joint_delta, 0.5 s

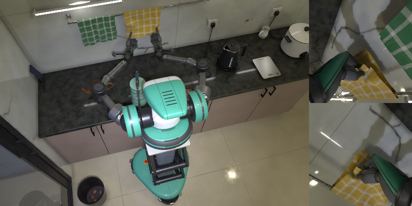R joints 98 30 -103 83 -9 -59 -74, 731 -139 1232, 72 -6 69, 68 -6 -73, 0, tips 15 42 125, 21 52 126, 5 50 125, -10 43 56, -22 42 51. L joints 95 33 -96 82 -6 -25 -81, 737 58 1226, 74 -33 59, -54 24 81, 0, tips 14 -40 125, 21 -50 126, 6 -47 126, -10 -43 56, -22 -42 51. Torso joints 298. Base. Camera -648 232 2518, 50 -13 -85, -25 -97 -1

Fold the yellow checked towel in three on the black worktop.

R591564530626629470397500t504529486i498483493m500486492r500500500l500500500 L649530443622678375430501t504469485i498516493m499514491r500500500l500500500 B500500500
